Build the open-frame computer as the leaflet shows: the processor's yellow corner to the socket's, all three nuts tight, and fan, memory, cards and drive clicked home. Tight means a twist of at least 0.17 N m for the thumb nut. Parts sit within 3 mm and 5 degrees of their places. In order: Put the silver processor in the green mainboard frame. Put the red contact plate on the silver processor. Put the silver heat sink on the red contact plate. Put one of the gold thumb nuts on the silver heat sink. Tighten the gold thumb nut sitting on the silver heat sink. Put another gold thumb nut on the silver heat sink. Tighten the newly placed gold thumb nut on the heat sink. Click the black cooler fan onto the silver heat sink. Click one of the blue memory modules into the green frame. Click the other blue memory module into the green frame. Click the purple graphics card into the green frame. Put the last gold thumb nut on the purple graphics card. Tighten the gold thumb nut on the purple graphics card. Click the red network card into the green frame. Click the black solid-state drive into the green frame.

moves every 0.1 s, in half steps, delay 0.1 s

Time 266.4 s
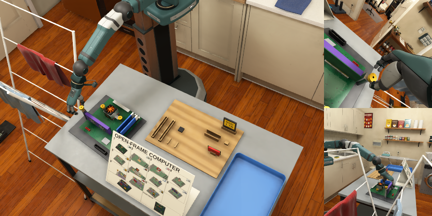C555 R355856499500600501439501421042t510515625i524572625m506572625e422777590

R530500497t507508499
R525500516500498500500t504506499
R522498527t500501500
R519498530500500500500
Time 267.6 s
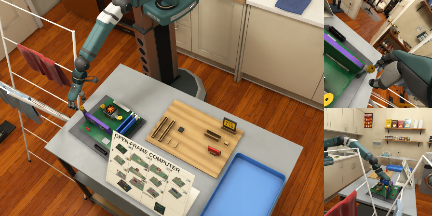C555 R352856504500600501436501423034t515521624i523571625m506570625e421771593

R505500459500496500500i500501500
R518500468498496501500
R528498475498494501500
R532500482t506506500
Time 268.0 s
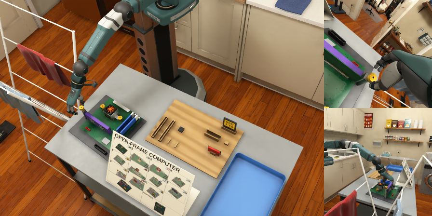C555 R355856499500600501439501421042t510515624i524572625m506572626e422777590

R530500497t507508500
R525500516500498500500t504507500
R523498529t500501500
R521498529500500500500
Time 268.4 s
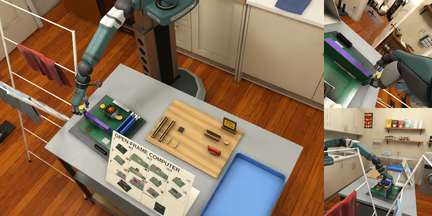C555 R361856501500600500440500420034t517523624i524572625m506572626e424769590

R512500519
R505500509t499499500
Rm500495499
Rm500494498
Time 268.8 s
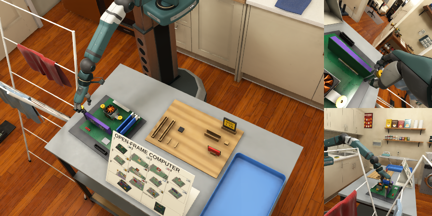C555 R362855503500600500440500420038t516522624i524572625m507577626e425765592

R499502504m500493498
R492502515500502500500m499492498
R482500526500504500500m499492498
R470500534500506500500m499490498
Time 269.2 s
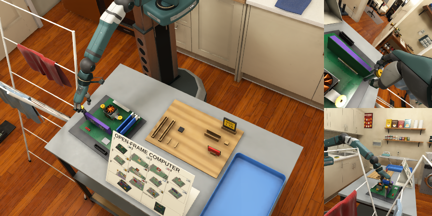C555 R360855505499600500439499421040t515522624i524572625m507580627e425764592

R461502532501508498500m498486497
R459502518m499485496
R463502496i498492500
R473502472i499493500m500503501
